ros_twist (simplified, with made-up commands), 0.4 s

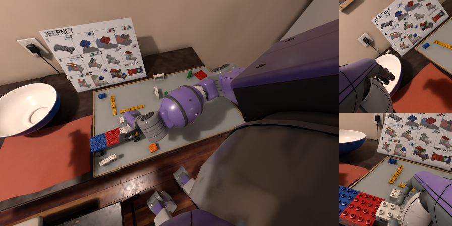R 393 -20 69, 14 44 -89, 96 -28 1, 16, tips 18 24 107, 18 66 108, 6 44 68, -10 41 59. L 515 309 222, 0 0 -100, -87 50 0, 96, tips 15 12 123, 21 -106 124, 4 -106 125, -13 -107 122. Base. Head -41 61. Camera 139 -43 534, 37 -32 -87, -66 -75 0

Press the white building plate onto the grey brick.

right_twist: {linear: {x: 0.000, y: 0.000, z: -0.008}, angular: {x: 0.00, y: 0.00, z: 0.00}}
right_gripper: {position: 0.012}
right_thumb: {thumb_x: 0.000, thumb_y: 0.000, thumb_z: 0.000}
right_index: {index_x: 0.000, index_y: 0.000, index_z: 0.000}
right_middle: {middle_x: 0.000, middle_y: 0.000, middle_z: 0.000}
right_ring: {ring_x: 0.000, ring_y: 0.000, ring_z: 0.000}
left_twist: {linear: {x: 0.000, y: 0.000, z: 0.000}, angular: {x: 0.00, y: 0.00, z: 0.00}}
left_gripper: {position: 0.096}
left_thumb: {thumb_x: 0.000, thumb_y: 0.000, thumb_z: 0.000}
left_index: {index_x: 0.000, index_y: 0.000, index_z: 0.000}
left_middle: {middle_x: 0.000, middle_y: 0.000, middle_z: 0.000}
left_ring: {ring_x: 0.000, ring_y: 0.000, ring_z: 0.000}
cmd_vel: {linear: {x: 0.000, y: 0.000}, angular: {z: 0.000}}
head: {pan: 0.00, tilt: 0.00}
